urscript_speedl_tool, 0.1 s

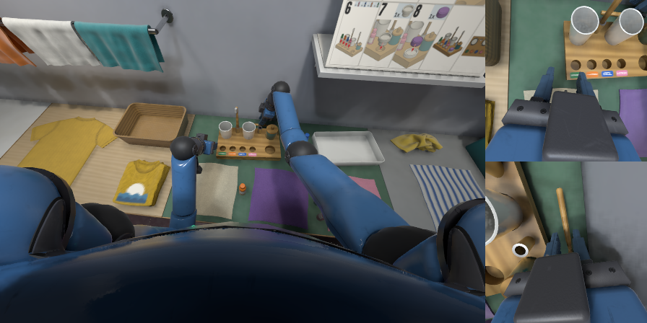R 105 674 614, -24 96 14, 10 -12 99, 27. L -145 590 400, 15 79 60, 97 0 -24, 45. Base. Camera 725, 0 88 47, 100 0 0

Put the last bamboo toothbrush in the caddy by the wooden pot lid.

speedl(in_tool([-0.001, -0.004, 0.055, -0.05, 0.00, 0.03]), a=5) # right
rq_move(183) # right
speedl(in_tool([0.000, 0.000, 0.000, 0.00, 0.00, 0.00]), a=5) # left
rq_move(131) # left
set_base([0.000, 0.000, 0.00])
